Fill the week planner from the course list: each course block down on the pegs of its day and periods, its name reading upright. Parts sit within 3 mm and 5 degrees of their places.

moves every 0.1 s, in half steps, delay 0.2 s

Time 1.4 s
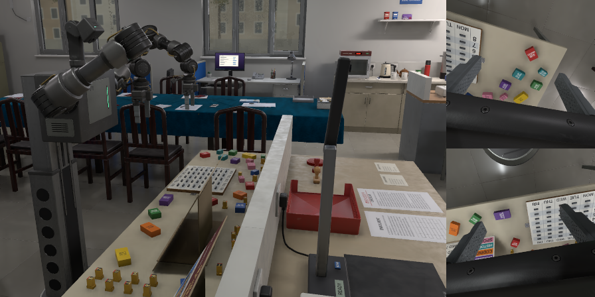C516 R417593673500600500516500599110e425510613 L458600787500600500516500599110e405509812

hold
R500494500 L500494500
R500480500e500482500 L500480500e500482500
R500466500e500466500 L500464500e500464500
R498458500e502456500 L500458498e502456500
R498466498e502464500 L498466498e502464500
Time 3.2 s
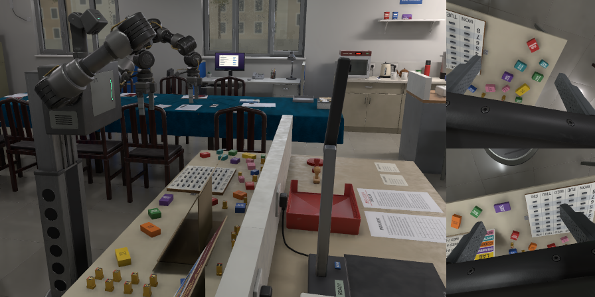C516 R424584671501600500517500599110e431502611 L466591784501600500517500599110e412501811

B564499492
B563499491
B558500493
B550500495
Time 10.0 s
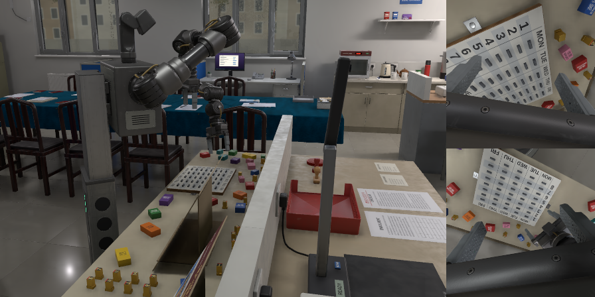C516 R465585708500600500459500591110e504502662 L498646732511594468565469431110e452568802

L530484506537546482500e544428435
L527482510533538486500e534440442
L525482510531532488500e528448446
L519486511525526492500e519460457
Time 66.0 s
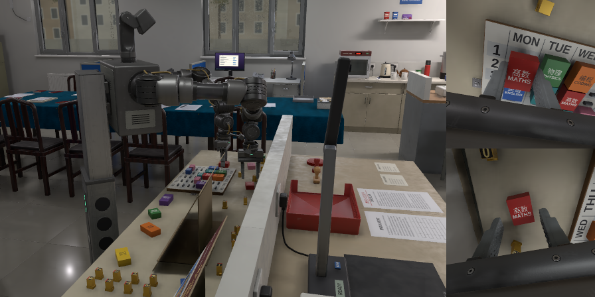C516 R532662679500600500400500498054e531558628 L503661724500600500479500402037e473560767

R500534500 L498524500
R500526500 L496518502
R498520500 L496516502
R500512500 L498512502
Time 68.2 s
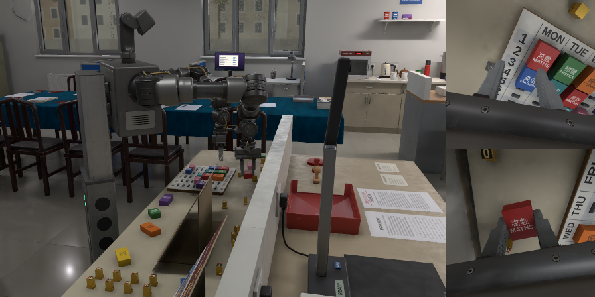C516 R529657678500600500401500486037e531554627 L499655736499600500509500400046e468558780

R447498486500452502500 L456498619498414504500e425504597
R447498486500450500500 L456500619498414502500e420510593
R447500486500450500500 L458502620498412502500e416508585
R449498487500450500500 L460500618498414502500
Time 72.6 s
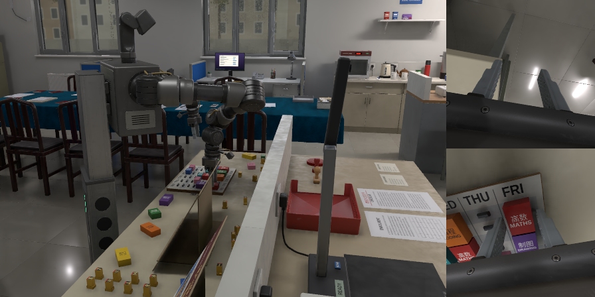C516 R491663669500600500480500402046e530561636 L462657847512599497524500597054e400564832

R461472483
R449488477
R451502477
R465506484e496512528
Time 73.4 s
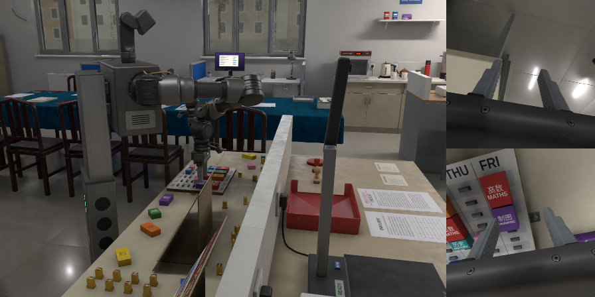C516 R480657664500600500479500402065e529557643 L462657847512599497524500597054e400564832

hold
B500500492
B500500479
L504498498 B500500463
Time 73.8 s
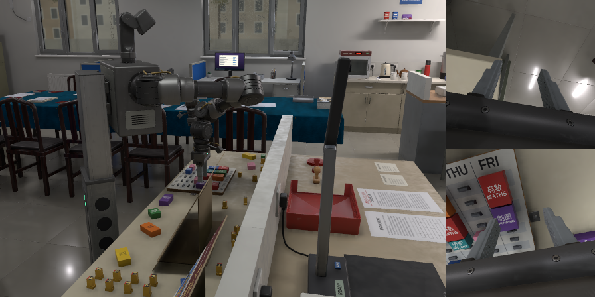C516 R480657664500600500479500402065e528557643 L462657847512599497524500597054e400564832

R502502496 B500500450
L506498494 B500500439
R500500496500502502500 B500500430
B500500426
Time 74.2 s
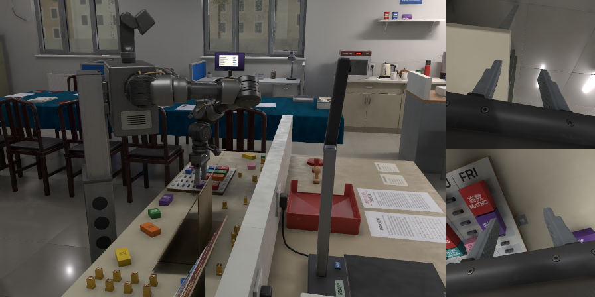C516 R478657654500600500468500405065e525557630 L482657838512599496535500594054e415564831

B500500426
B500500427
B500500434
B500500442
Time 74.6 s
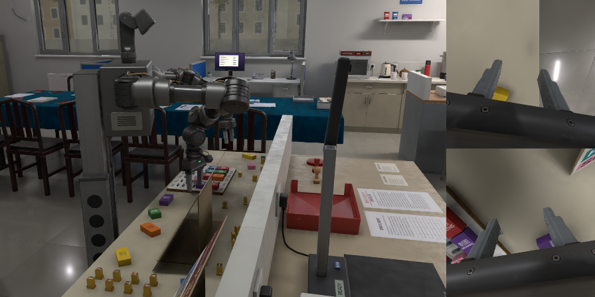C516 R472657636499600500448500415065e513557603 L515657815510599493554500584054e448564822

B500500454
R500500502 L498500502 B500500468
L498500504 B500500484
R500500504500498500500 L496500506
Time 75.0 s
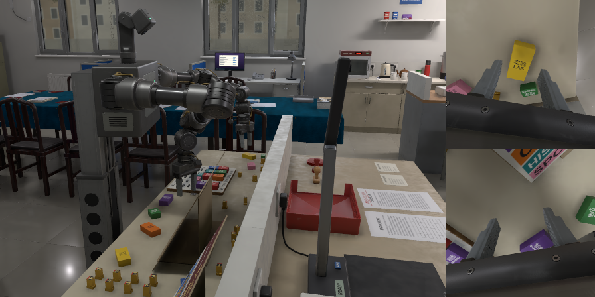C516 R465657624499600500435500424065e499557583 L536657794509599492567500574054e473564811

hold
hold
hold
hold
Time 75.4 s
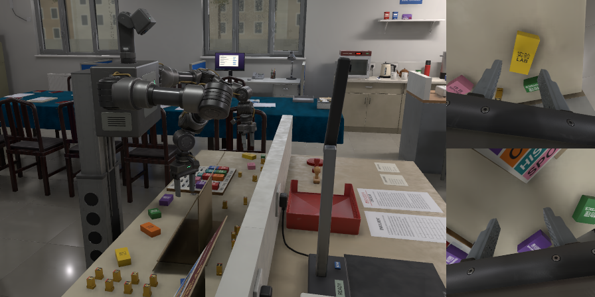C516 R464657623499600500434500424065e497557580 L538657792509599492568500573054e477564809

L502508500
L504516500
L504528502
L504534500
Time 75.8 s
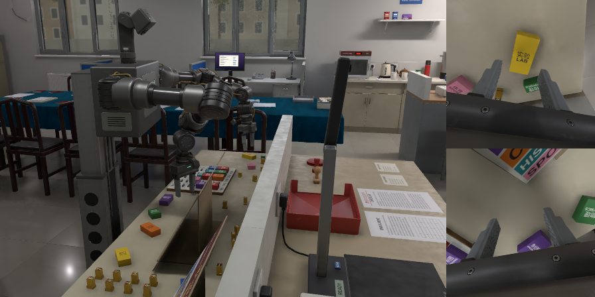C516 R464657623499600500435500424065e497557580 L538658792509599492568500573054e477564809

L504538500
L502538500
L500536500
L498532500
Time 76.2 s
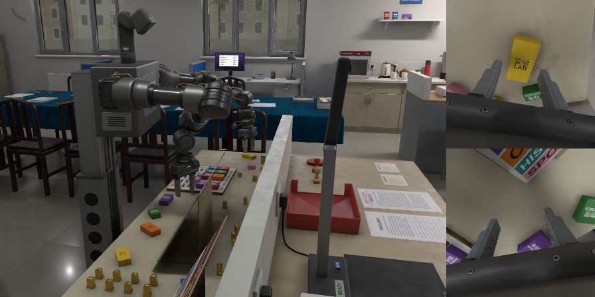C516 R465657623499600500435500424065e497557580 L539664792509599492568500573054e478568807

L500524500
L500516500
L500508500
L500502500500500500474
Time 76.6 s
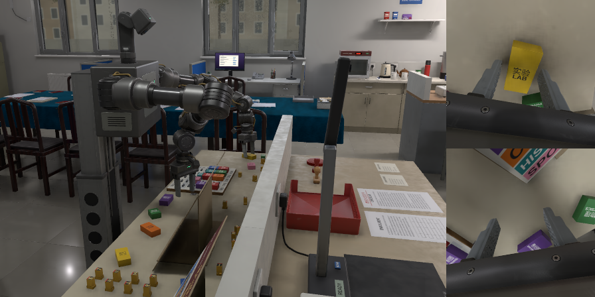C516 R465657623499600500435500424065e497557580 L539670792509599492568500573054e479571805

L500500500
hold
hold
hold
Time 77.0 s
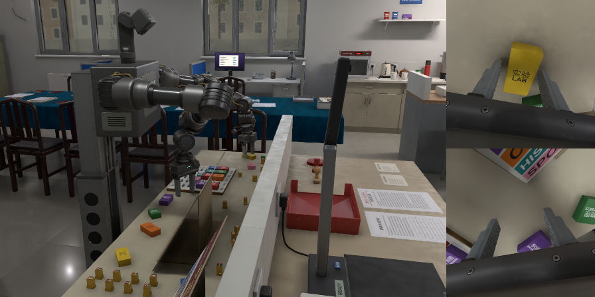C516 R465657623499600500435500424065e497557580 L539671792509599492568500573048e479572805

hold
R498500498 L500498500
R491506483504502504500 L500490500
R482512463507506509500 L500476500
R469516430513506513500 L498454498
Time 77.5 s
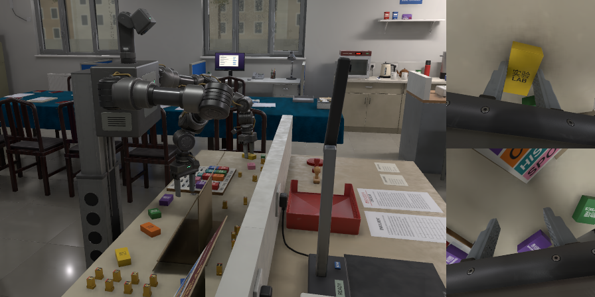C516 R464657623499600500435500424065e497557580 L539671792509599492568500573037e479572805

R454516405517504517500 L496436494500502500500
R441510384521500523500 L485440483500516500500
R434504375522496526500 L472454472500532500500
R432494373522492526500e301498329 L457472457500550500500
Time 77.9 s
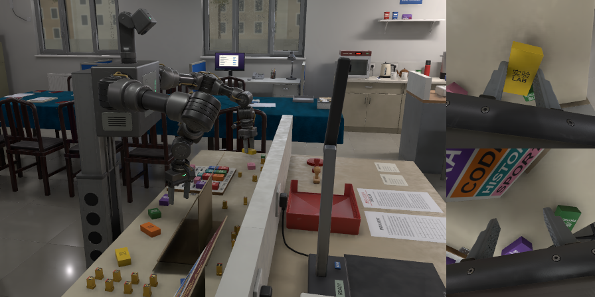C516 R458660609489599509432500426065e485562556 L539662792509599491569500572037e478568807

R436488374521492523500e300498371 L445480448500562500500e481478519
R441484368519492523500 L438488440500572500500e487478513
R445486362517496521500e338490437 L436492436500574502500e491486507
R457488363515502517500 L436498434500574502500e496498504
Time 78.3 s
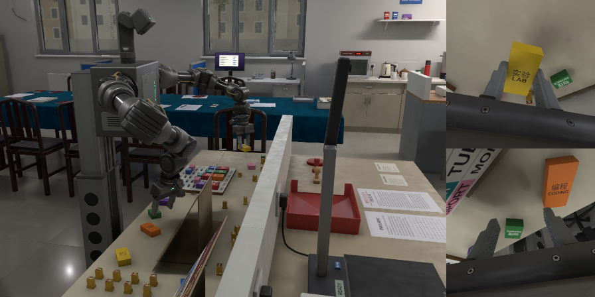C516 R445658584472593523436500423065e449562522 L530656783506599489590499544037e474563811

R465490359511508515500 L438500436500574502500e500498500
R479492358507514511500 L436500438500576502500e502496498
R487496357503520508500 L436500438498576500500e511498493
R498502354502526504500 L436502436500576500500e517500487
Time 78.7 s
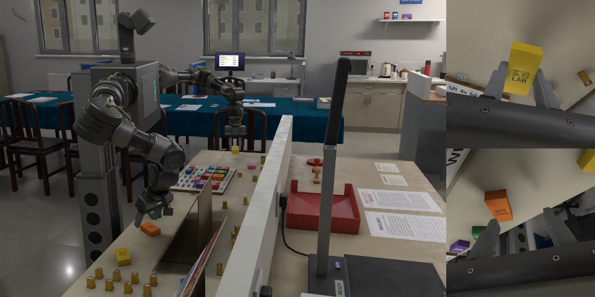C516 R436656557463587534434501425065e420560513 L517656771500599488600500494037e473562812

R506504354498528502500 L436500436500574502500
R516508353494532500500 L436500436500574502500
R528510353490534497500 L436500438500574502500
R541512356484536493500 L436502438500576500500
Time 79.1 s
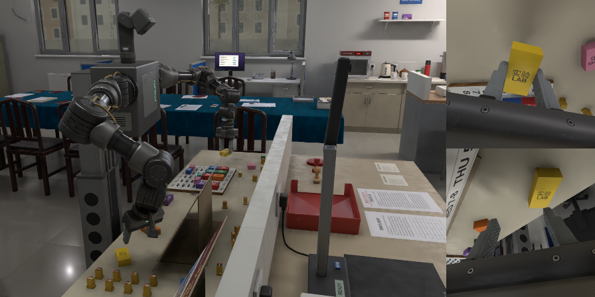C516 R435656529468585542421501438065e410559512 L504656758494599490584500446037e476561810

R555512363479534491500 L438500440500574500500
R572512384471528488500 L436502438500574502500e547508453
R588510410465524488500 L438502438500574502500e554504443
R610508445463520488500 L442506440500572500500e559502432
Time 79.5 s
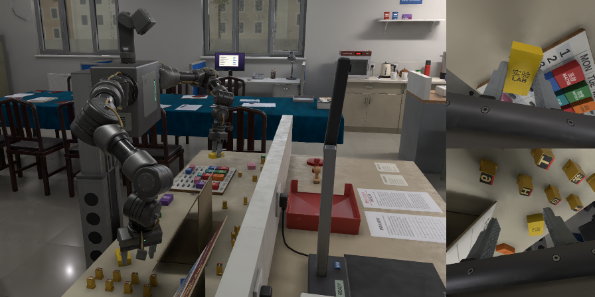C516 R443658502483590539409500459065e418560513 L492656746490599495546500411037e482563804

R630504472463520490500 L444508444500568500500e559502426
R630502499470522492500 L453512455500556502500e551504427
R617498512478522495500 L462514463500546502500
R583498513488518497500 L474514474500532500500
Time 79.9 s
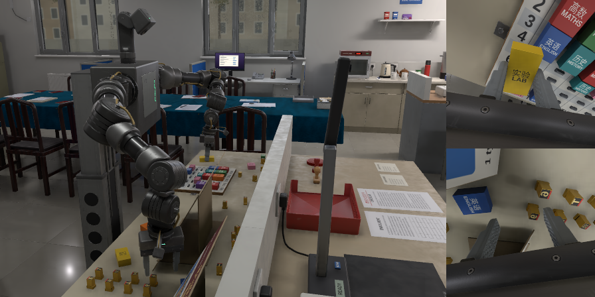C516 R464659492494598519404499473065e426561514 L480657735489599500500500400037e493564791

R553498512494514498500 L481510483500520500500
R524500506 L490506493500510500500
R510500503 L496502498
hold
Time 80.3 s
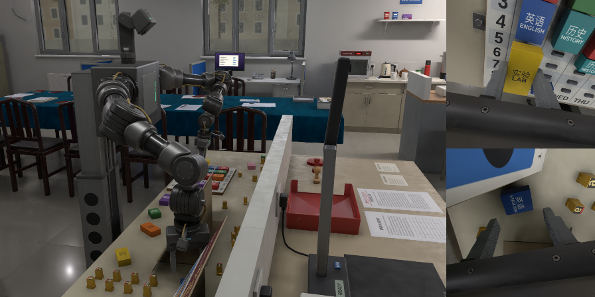C516 R479659494498599513401500484065e435561516 L475660730488599503480500402037e499566781

hold
R498508502 L500506502
R496518504 L498512502
R496530504 L498520502
R498536502 L498524500
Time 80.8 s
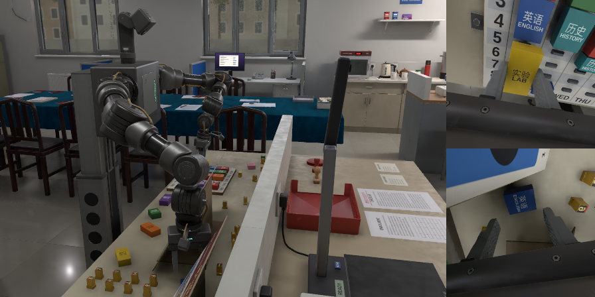C516 R479659494498599513401500485065e436562517 L475660730488599503479500402037e499567781

R500536502 L500526500
R500532502 L500522500
R500524500 L500518500
R498516500 L500514500
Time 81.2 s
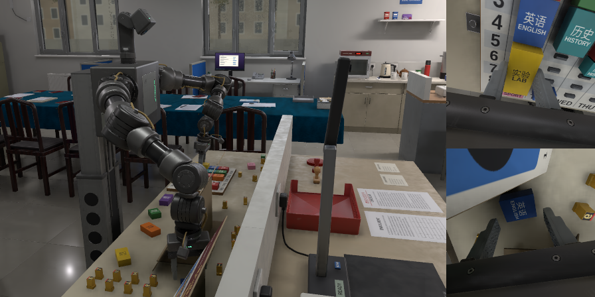C516 R479666494498599513401500485065e437565518 L475665730488599503479500402037e498571781

R500508500 L500510500
R500504500500500500474 L500508500500500500510
L500504500500500500509
R500500500
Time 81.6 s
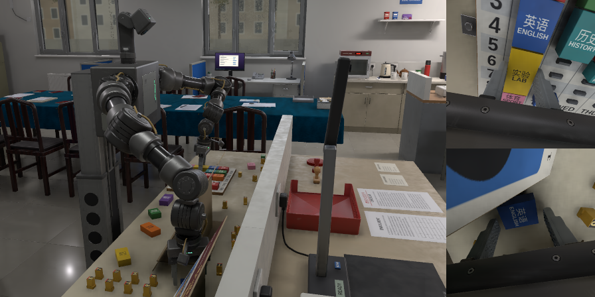C516 R479670495498599513401500485065e438567518 L475668730488599503479500402037e498573781

hold
R500498500
R500488500e500484498 L500492500
R500476500e494480496 L500480500
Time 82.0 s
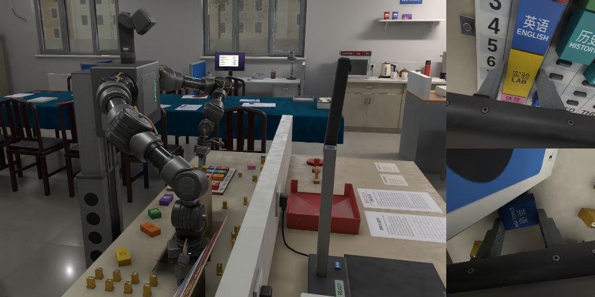C516 R479670494498599513401500485047e438568518 L475668730488599503479500402046e498574781

R500454500e487470491 L500464500
R500436498 L500454502
R513420487502498500500 L511458509
R529412480506494502500 L525470520500500498508
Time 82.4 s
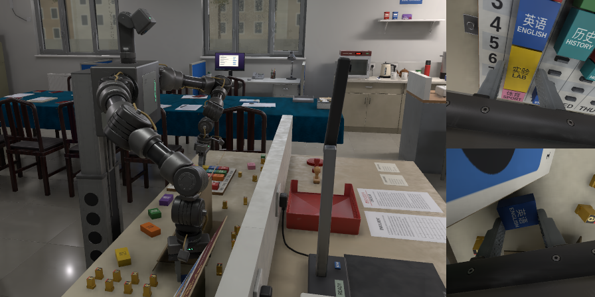C516 R479666494498599513401500485047e437564518 L475665730488599503479500402046e498571781

R549398481508486503500 L540480531498500496500
R563384492506480502500 L554486538498500494500
R569382521502472502500 L563490546499498492500
R567390548500464500500e556426538 L569494551499498492500
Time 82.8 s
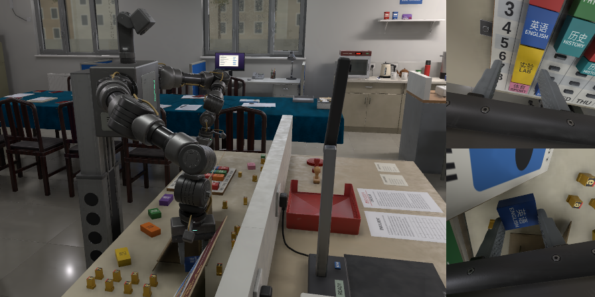C516 R483648491497599516402500481047e443557519 L479658733490599503479500402054e497564785

R563406580498454500500 L573496555499498490500
R554424600494450498500 L571498553499500490500
R550444618492448495500e482442499 L573498553499498490500e471484538
R546456625492450493500e488448503 L575498551497498490500
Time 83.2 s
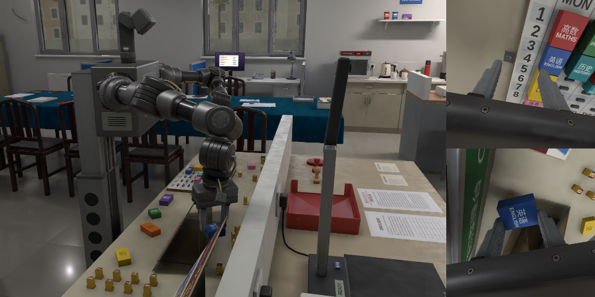C516 R497627499493599515409500459047e455544526 L492656742495600501480500402054e490561795

R539466633494450494500e499458510 L575498553499498490500
R535472637495450492500e509472513 L573500553499500492500
R531476638495448492500e519474519 L573500553499498490500
R529476638497450492500e530470528 L573498553499498490500
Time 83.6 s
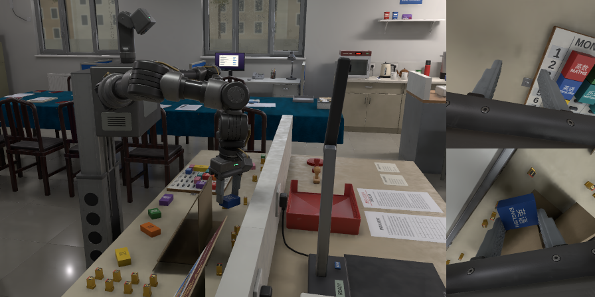C516 R506618522493600506429499430047e452534526 L507656752501600500481500402054e485558802

R525476640498450494500e539458541 L573498553499498490500
R521474644500448494500e543456547 L575498553499498490500
R517472643500448496500e547460553 L573500553499498490500
R513470645502448496500e550464559 L573500553499498490500
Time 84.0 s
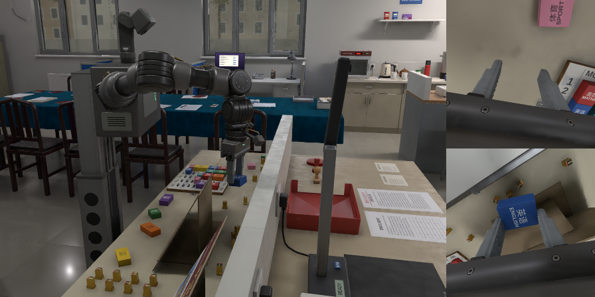C516 R512613549497600501457499410047e458528532 L521656763507600499482500402054e482558804

R507472641502448498500 L573500553499500490500
R503474642502446500500 L573500553499500490500
R497482644502444504500 L571502551499498490500
R491492644500442506500 L569506549499498490500
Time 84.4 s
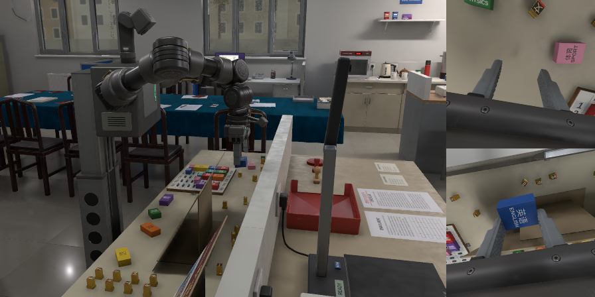C516 R514607577500600500491500400047e467520543 L536656773513599497483500401054e482558804

R487510641500442506500e560486596 L561510544501498492500
R483526637500444504500e558498600 L554512538500500494500
R479548631500446504500e559514604 L542510529500500494500
R478564623500448504500 L533510522
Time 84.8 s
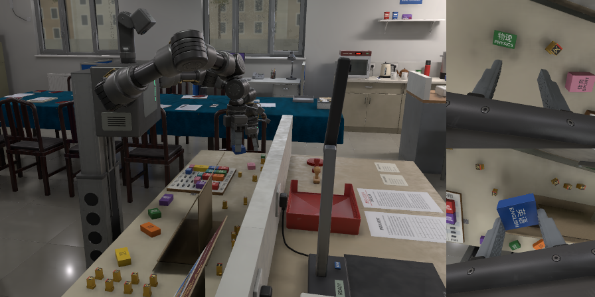C516 R513605605497600499529499404047e479516560 L549657783519598497484500401054e485560802

R476580617500450504500 L521510515500498496500
R477586611498452504500 L515508511
R473590608498454502500 L508504507
R471592606498454502500
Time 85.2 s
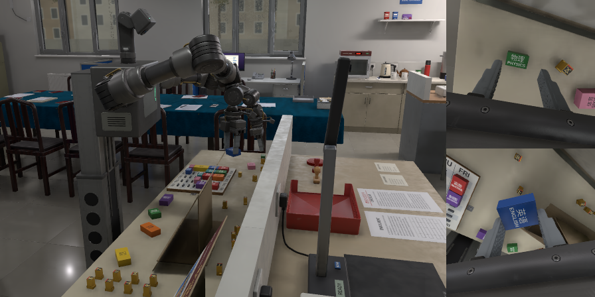C516 R509617630495600496561500421047e491521581 L557659787522598496484500401054e488562798

R469592604498456502500
R467592604498458502500
R463588604498460500500
R461584606498460500500
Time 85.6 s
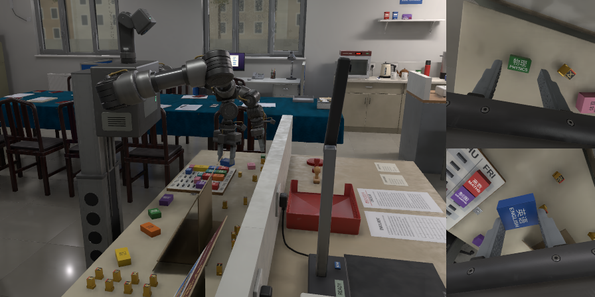C516 R504635651494600492583500444047e498534604 L558660788522597497484500401054e488563798

R462572596498464500500
R467558582498470500500e484568585
R474540558500478500500e488554555
R484526537500486500500e490534537
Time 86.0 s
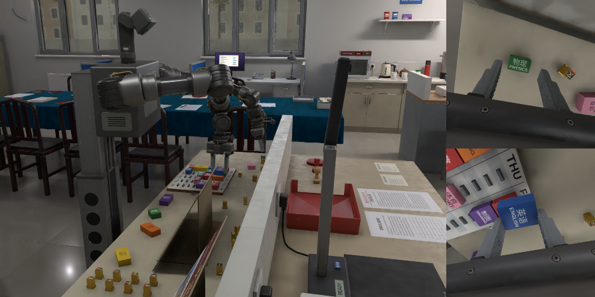C516 R497652671496599489595500468047e498547629 L558660788522597497484500401054e488563798

R493510516e495510520
R496504506500498500500
hold
hold
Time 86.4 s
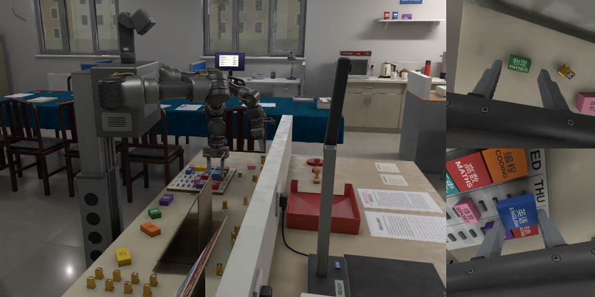C516 R493658680497599488598500479047e495555637 L558660788522597497484500401054e488563798

hold
R500506500 L500510500
R498514500 L500520502500502500500
R498522500 L500532500
R500526500e500532500 L500536500
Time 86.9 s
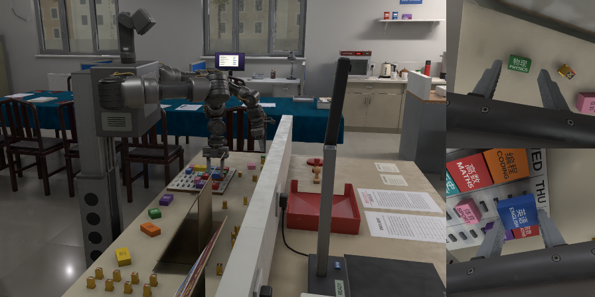C516 R493658680497599488598500479047e495555638 L558660788522597497484500401054e488563798

R500526500e500538498 L500536500
R500522500e498532494 L498532500
R500518500e498520498 L500522500
R500514500e498512500 L498516498
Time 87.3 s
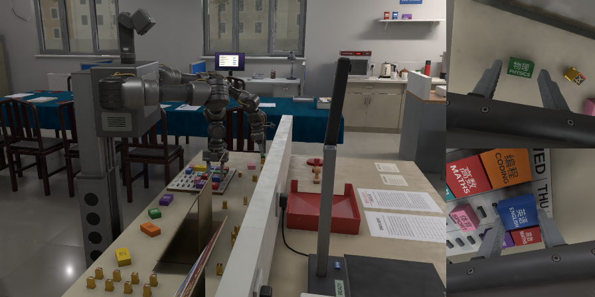C516 R493663680497599488598501479047e495561638 L558667788522597496483500401054e489567796

R498512500
R500506500500500500510 L500504500500500500474
hold
hold
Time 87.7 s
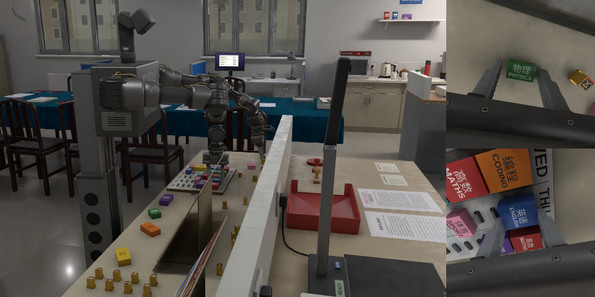C516 R493666680497599488598501479047e495564638 L557671788522597496483500401054e490570794

hold
L500498500
R500490500 L498488500
R500480498 L498476500
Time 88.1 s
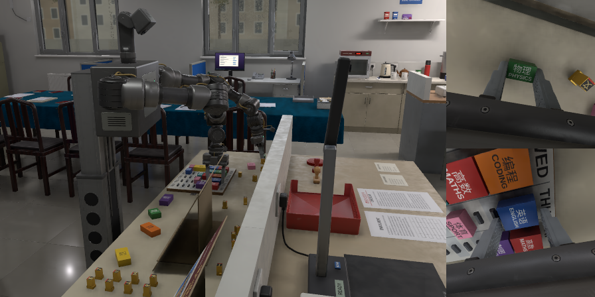C516 R493667680497599488598501479057e495564638 L558671788522597496484500401037e490570794

R498464498 L500454498
R496454496 L498440494
R489464485500508500500 L481442477
R478484472498520500496 L463456453
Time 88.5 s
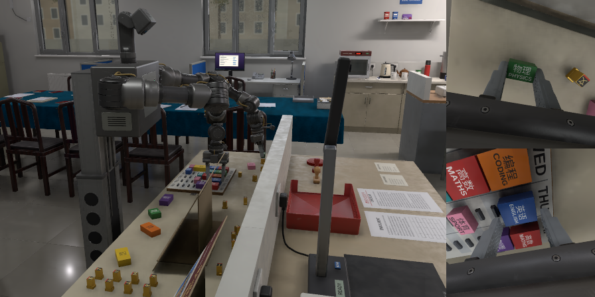C516 R493663680497599488598501479057e495562637 L558667788522597496483500401037e489567796

R459496449498534502500 L443470424
R445496428498546502500 L426478401500502500500e480478523
R434494411498556502500e517504419 L415486388
R426494401496562502500e515494423 L413490384
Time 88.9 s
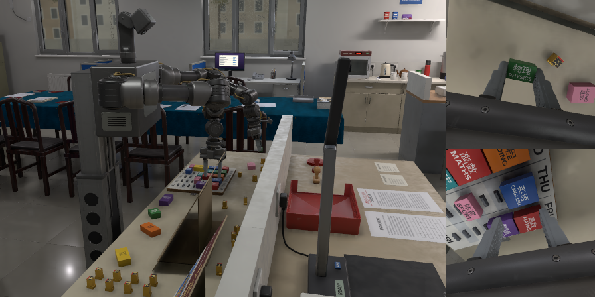C516 R489659675496599488595500468053e497559631 L551658780522597497484500401037e485561801

R420496399494566504500e511496419 L413496384
R419500396493566508500 L411502386498502502500
R420500399493566508500 L413500386
R422504399495566510500 L411502384500502502500
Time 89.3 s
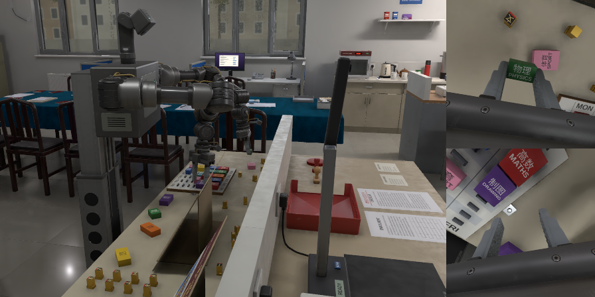C516 R475658657490599489574500433053e500560615 L535656759523597497483501401037e484560803

R422508399495566510500 L413500384e557506432
R429508395495566512500 L413500384500502500500e564504410
R433510393497566512500 L413500386e567510394
R443510392497566512500e441534332 L413502386e571516372
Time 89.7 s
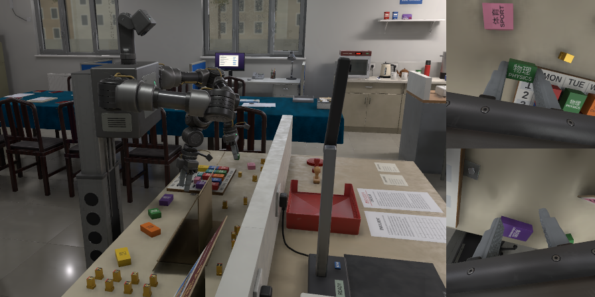C516 R460658638480598493538501407053e499565594 L517655737523597496482500402037e492561793

R451508387499566510500e418522316 L413500384500502502500e569498340
R464508383499564508500 L413500384e565480310
R472506378502562506500 L413500386e548468285
R478502378500560504500 L413502388e525476277
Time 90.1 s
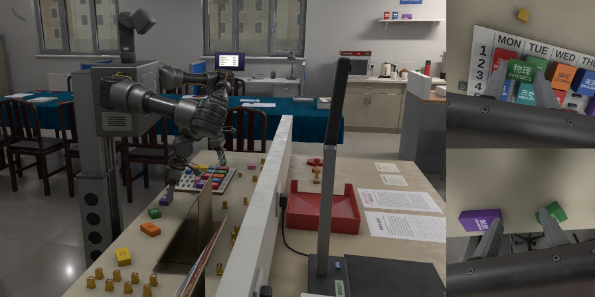C516 R448660617472596502493500400053e488570563 L500656714522597495481500402037e505563769

R480498380498560498500 L413504388500502500500e497480275
R480496384496558494500 L415508392e474490290
R479496398495550492500 L424512405
R478496414492540493500 L437514420
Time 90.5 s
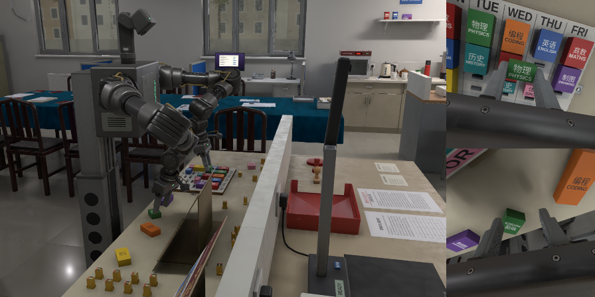C516 R443661593473595514453500412053e459566529 L483656692522597495480500402037e511558726

R484496441492528493500 L456514443
R490496463494518496500 L472512464
R497498484496510498500 L489508485
R498500494 L496504496
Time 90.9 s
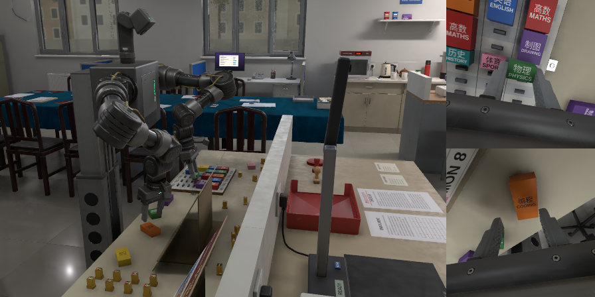C516 R439660575483597517430500429053e430562515 L470659676522597495479500402037e503560698

hold
hold
hold
R498510502 L498504502
